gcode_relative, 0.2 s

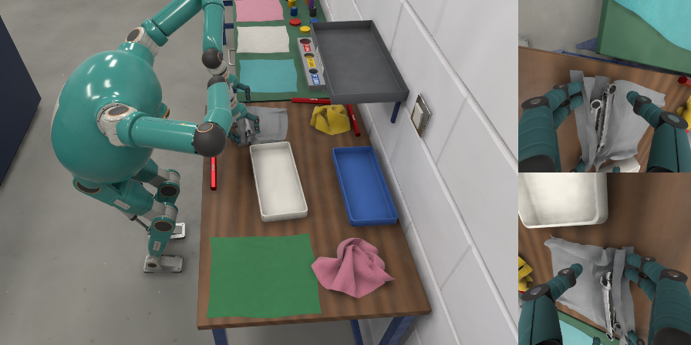R 470 -90 36, 37 2 -93, -93 -6 -37, 62, tips 0 -41 145, 12 39 147, -12 38 146. L 444 96 32, 36 7 -93, 92 15 37, 63, tips 0 41 145, 12 -39 147, -12 -40 147. Base. Camera 460 -1210 1045, 3 68 -74, 100 -6 -1

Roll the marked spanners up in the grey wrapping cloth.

T1 G91 G1 X0.2 Y-0.5 Z-2.3 A0.0 B0.0 C0.0 S64.1
T2 G91 G1 X0.1 Y0.3 Z-2.2 A0.0 B0.0 C0.0 S63.8
